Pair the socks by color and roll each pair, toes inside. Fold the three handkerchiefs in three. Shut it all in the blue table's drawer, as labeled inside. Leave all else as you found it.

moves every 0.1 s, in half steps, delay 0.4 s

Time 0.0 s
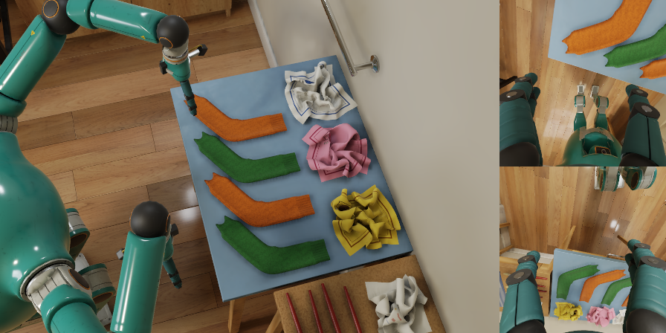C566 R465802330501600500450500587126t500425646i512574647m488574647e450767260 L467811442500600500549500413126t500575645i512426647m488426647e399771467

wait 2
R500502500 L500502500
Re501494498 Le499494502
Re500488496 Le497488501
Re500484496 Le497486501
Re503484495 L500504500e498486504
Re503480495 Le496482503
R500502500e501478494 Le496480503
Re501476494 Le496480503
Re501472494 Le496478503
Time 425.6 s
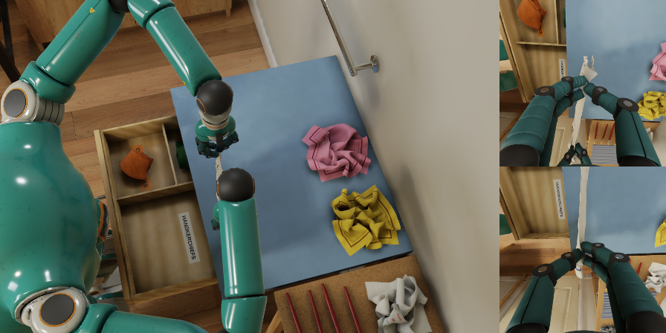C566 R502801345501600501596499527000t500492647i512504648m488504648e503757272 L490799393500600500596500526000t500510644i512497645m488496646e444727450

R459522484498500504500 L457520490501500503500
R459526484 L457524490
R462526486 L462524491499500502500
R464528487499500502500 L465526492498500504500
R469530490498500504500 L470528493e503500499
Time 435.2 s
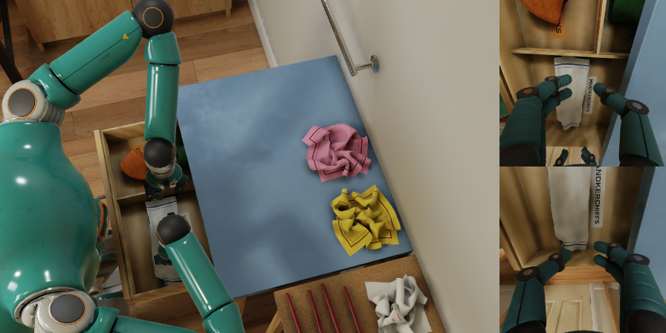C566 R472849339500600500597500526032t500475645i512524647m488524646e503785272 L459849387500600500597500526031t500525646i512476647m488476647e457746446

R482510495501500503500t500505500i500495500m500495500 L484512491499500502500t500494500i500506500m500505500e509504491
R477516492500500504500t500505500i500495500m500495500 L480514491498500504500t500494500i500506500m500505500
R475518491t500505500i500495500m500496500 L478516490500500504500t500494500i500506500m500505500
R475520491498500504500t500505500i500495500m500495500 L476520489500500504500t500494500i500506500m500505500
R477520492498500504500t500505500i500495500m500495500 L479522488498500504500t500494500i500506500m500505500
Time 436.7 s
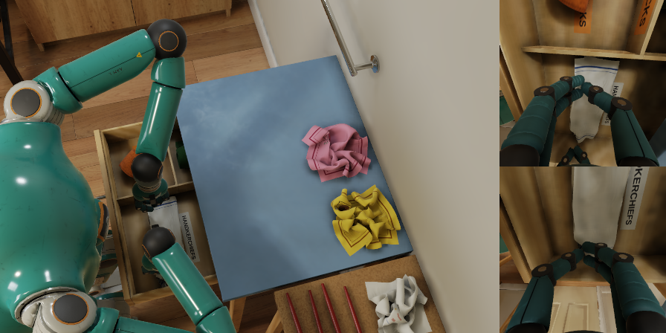C566 R459863335495600498596505526000t500494645i512506647m488506647e500796272 L448862381495600499596505526000t500505646i512495647m488494647e464760440

R496530500502500496500t500502499i500498499m500499500 L498530499500500496500t500499499i500502499
R498528499t500501499m500499500 L500526500502500496500
R500524500 L498522499t500496499i500504499m500502499e505518491
R500518500t500504499i500497499m500497499 L500516500t500493497i500506498m500504498e504510493
R500512500t500507497i500494498m500495498 L500512500t500491496i500508497m500506497e501508498
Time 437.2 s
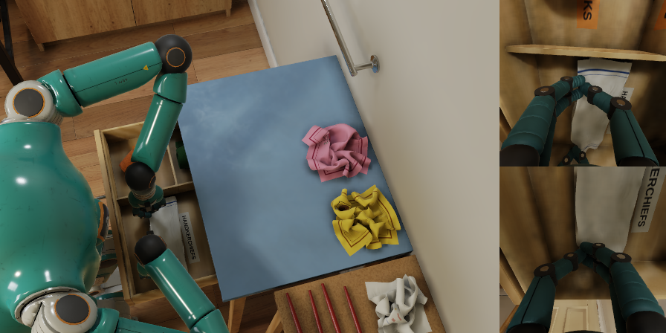C566 R456871334499600500597501526000t500496645i512504646m488505646e498803273 L446871380499600500597501526000t500505645i512495647m488494647e466770438

Rt500508496i500494497m500494497 Le500506500
Lt500492496m500505498
Ri500494497m500495498
hold
hold
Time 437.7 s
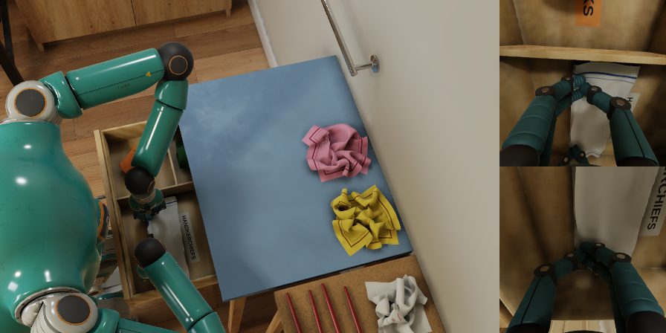C566 R456875334500600500596500526000t500497645i512504646m488504646e497805272 L446875380500600500597500526000t500503645i512497647m488495646e467773436

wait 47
R500504500 L500504500
R500506500 L500506500
hold
hold
hold
R504500502501500498500 L504502502
R508500502500500496500 L508502502500500496500
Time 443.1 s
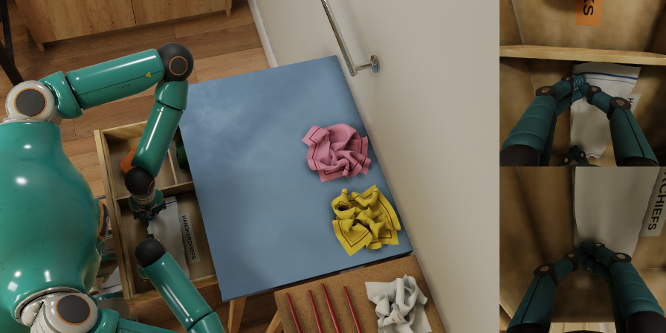C566 R456876334500600500596500526000t500497644i512504646m488504646e497806272 L446875380500600500597500526000t500503645i512497647m488495646e467774436

R513500505501500494500 L514500503501500494500
R517500507502500492500 L518500505502500492500
R521500507503500490500 L519500506503500490500
R524500506503500490500 L519500506503500490500e502496496
R526500507504500489500 L521500507504500489500e503498495
R526500507504500489500 L524498506502500488500e501498498
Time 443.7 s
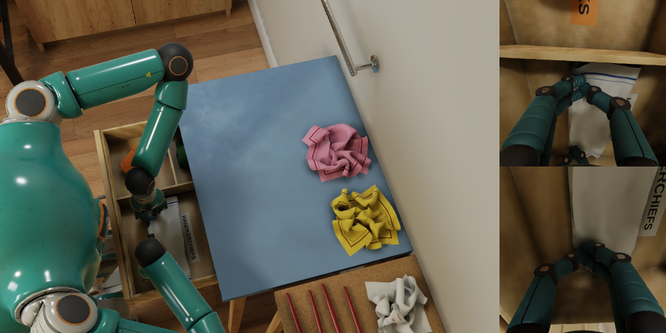C566 R459876334503600501596497526000t500497644i512504646m488504646e497806273 L448875380503600501597497526000t500503645i512497647m488495646e467774437

R526500507504500489500 L524498506502500488500
R527500508502500488500e504492505 L526500507504500489500
R526500507502500488500e503492506 L524502506504500489500
R523500508504500489500e503496504 L521500507504500489500
R515500506 L513500505
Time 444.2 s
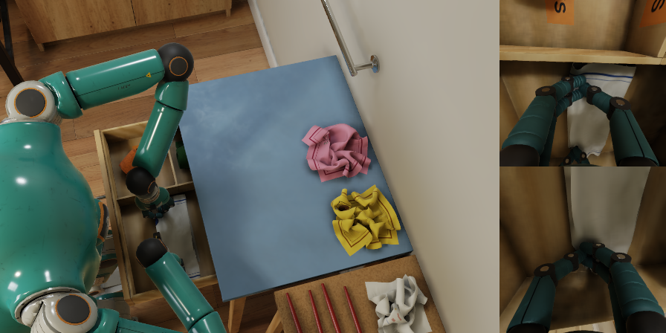C566 R465876336512599503596487526000t500497644i512504646m488504646e497805272 L454875382512599503596487526000t500503645i512497647m488495646e467773436

hold
hold
hold
hold
hold
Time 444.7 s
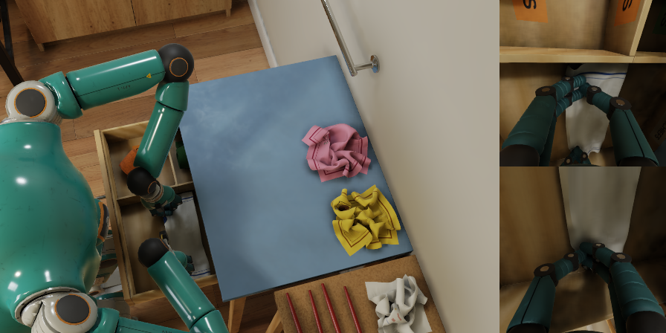C566 R471876338522597506594477526000t500497644i512504646m488504646e498803273 L460875384521597506594478525000t500503645i512497647m488495646e467774436

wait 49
R510500503501500494500 L510500503501500494500
R521500507503500490500 L519500506501500489500
R526500507504500489500 L523500508502498488500
R527500508504500489500 L526500507504498489500
R526502507502500488500 L524500506504500489500e504498493
R524502506501500489500 L521500507504500489500
R521500507503500490500 L519500506503500490500
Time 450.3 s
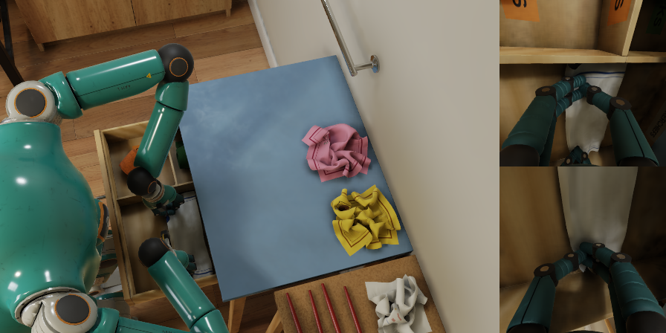C566 R474876339526596507593473525000t500497644i512504646m488504646e498803273 L463875385526596507593473525000t500503645i512497647m488495646e467774436

R519500506503500490500 L518500505502500492500
R516500504502500492500 L515500506502500492500
R511500504503500495500 L511500504501500494500
R505500503
hold
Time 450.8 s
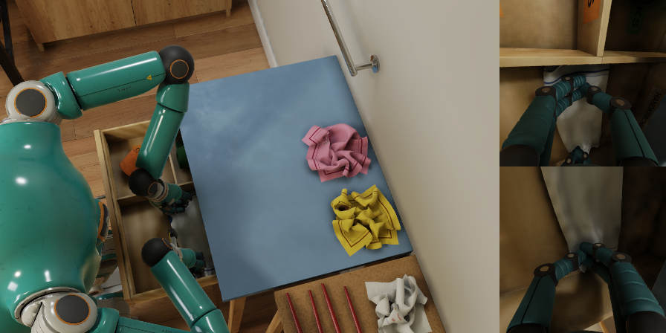C566 R481876341536593510589463524000t500497644i512504646m488504646e498804274 L469875386536593510590463525000t500503645i512497647m488495646e467775435

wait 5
R500494500t500506497 L500494500
R498486499t500501499i500500499m500500499 L498488499t500499498i500501498m500500499
R495478497499500502500t500488501i500511501m500511501e507484504 L496478500t500511500i500489499m500490500
R490472497498500504500t500481501i500519501m500516501e509480505 L492472498500500504500t500518501i500486500m500483501
R486470497496500507500t500480501i500518501m500518501e509480505 L486470497498500508500t500520501i500483500m500483501
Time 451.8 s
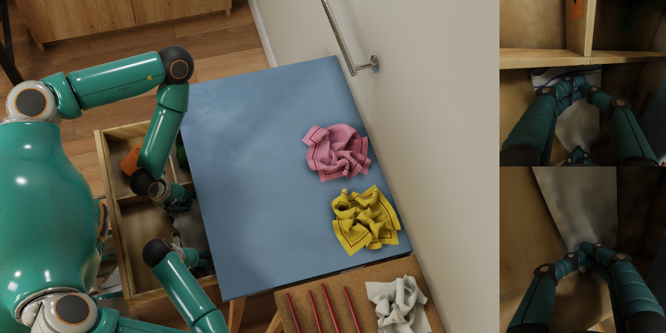C566 R483876342539591511588459524000t500497644i512504646m488504646e498804274 L471875387539591511588460524000t500503645i512497647m488495646e467775435

R484468496496500511500 L486468497497500510500t500517501i500487501e497460505
R481468497495500513500 L485468499497500514500t500512500
R483468498495500513500 L483468498497500514500t500508499
R484466500497500514500 L486468497495500513500t500502500
R487466499497500514500 L488466498495500513500t500497500
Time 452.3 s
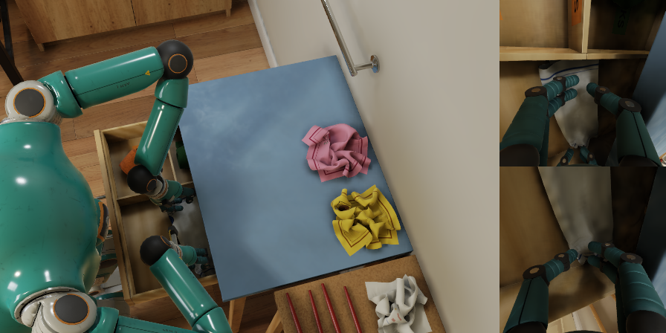C566 R481870341537593510589462524021t500481645i512519647m488518647e500800274 L469869386537593510589462524017t500518645i512484646m488482646e467770436

R491464500495500513500 L491464500497500514500e488452509
R491464500495500513500 L491464500497500514500t500497500e487450507
R493468501496500511500 L493468501498500512500
R495472502497500510500 L496472500496502511500
R497480501498500508500 L498482499498502508500
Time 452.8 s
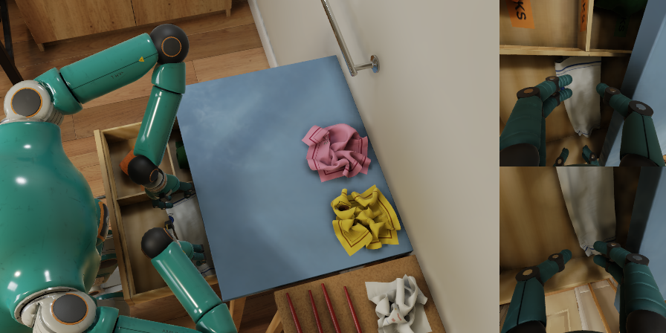C566 R476860341523597506594476526032t500475645i512524647m488524647e502792274 L464859386524597506593475526033t500527645i512477647m488476646e464757440

R500486500 L500486500499500506500
R500494500499500502500
hold
hold
hold
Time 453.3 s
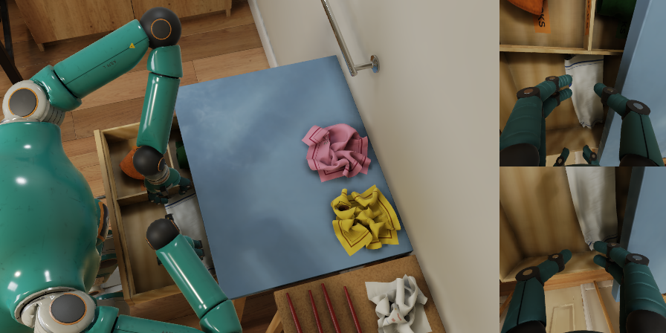C566 R474852341514599504595486526032t500475645i512524647m488524647e503788274 L462852386514599504596485526031t500525645i512477647m488476646e461749442

R502484501t500499500i500501500m500501500 L502484501501500498500t500499500i500502500m500501500
R503466504501500498500 L503466504t500495499i500504499m500504499
R507448508502500496500 L508448507502500496500t500499500i500501500m500501500e478454506
R514438512501500494500 L513440509500500496500i500499500e469444506
R523450517504500493500 L521450512500500496500e470456513
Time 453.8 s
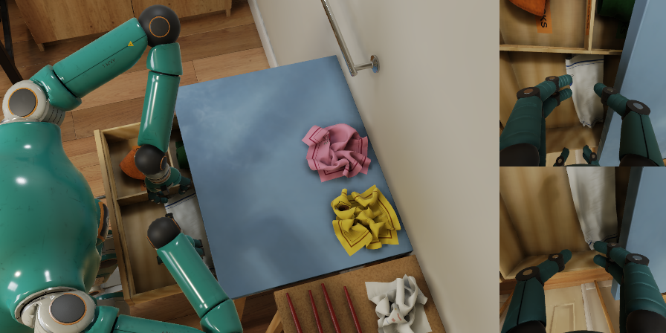C566 R474852341514599503595486526032t500475645i512524647m488524647e503788274 L462852386513599504596486526031t500525645i512477647m488476646e460749442

R529468523506500494500 L529466518502500496500
R543478530507500492500 L544476524502500496500
R553482536509500491500 L554480530502500496500
R563484544509502491500e503484504 L563484535502500496500e479492518
R572486548509502491500 L570486538502500496500e482494515
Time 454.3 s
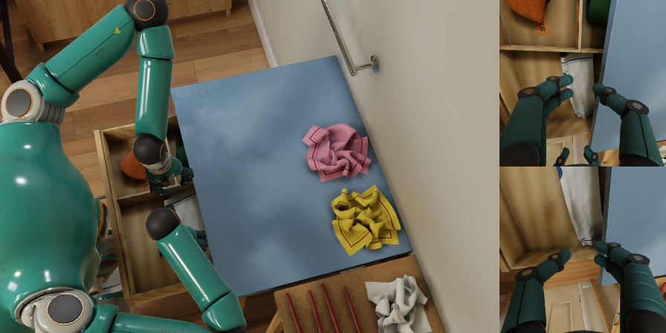C566 R477839344518598505595482526034t500474645i512525647m488525647e505779276 L465839387516599504595483526028t500524645i512478647m488478646e454738445

R577488551509500491500 L578488541502500496500e487500516
R579490552509500491500 L582490542500500496500e492504511
R579492552509500491500 L580492541
R580494550509500491500 L580494541502500496500
R577498547509500491500 L577498538502500496500
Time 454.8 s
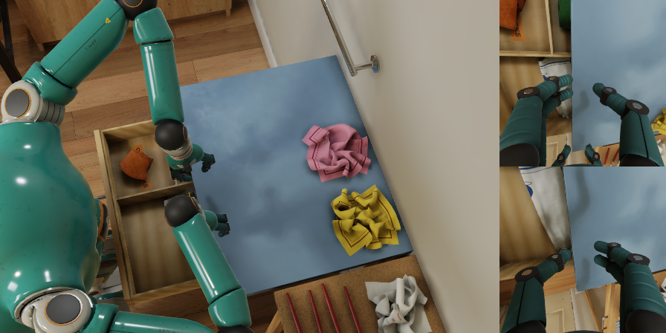C566 R493834354525596512593473523034t500474645i512525647m488525647e505775277 L480834395519598506595480525029t500524645i512477647m488478646e448735450

R572500544509502491500 L572500535502500496500
R571500541509502491500e501502523 L569500533502500496500e513512493
R568500542508500493500e500500525 L567502532500500496500e513514489
R569500540507502492500e501504528 L568502530500500496500
R569504540508502490500e500508530 L568504530502500496500
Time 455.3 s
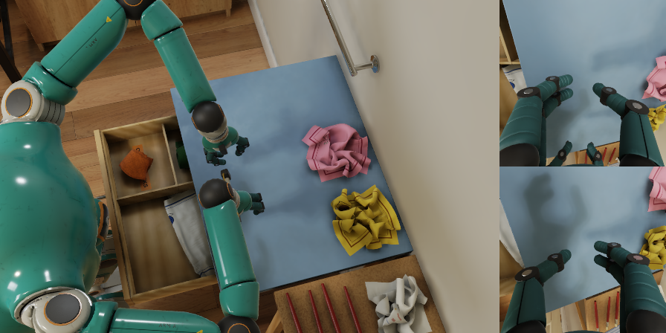C566 R517832368532592520591464520034t500474645i512525647m488525647e506776283 L504832407522597506594477525029t500524645i512477647m488478646e449739452

R569504540509502491500 L569504529502500496500
R569504540508502493500 L571506529
R569508540508502493500 L571508529502498496500
R569508540509502491500 L571510529
R570510538509500491500 L569510529500500496500
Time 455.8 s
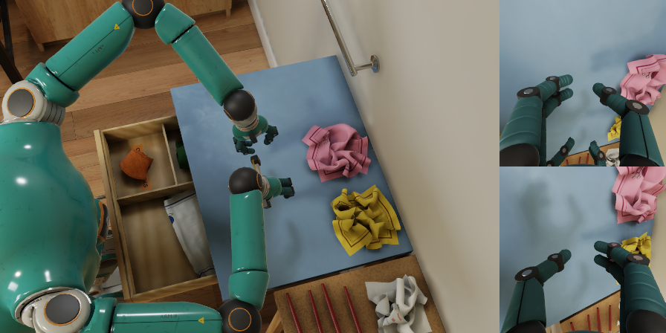C566 R536833379539588525588456516034t500474645i512525647m488525647e506778291 L523832415525597507593474525029t500524645i512477647m488478646e454744449

R568512537507500492500e490508547 L568512526500500496500
R563512535507502492500e489506549 L562512525502500496500
R553508532506502494500e487504548 L555512521502500496500
R539508521505502496500 L539510517
R526504514505500496500 L526506510
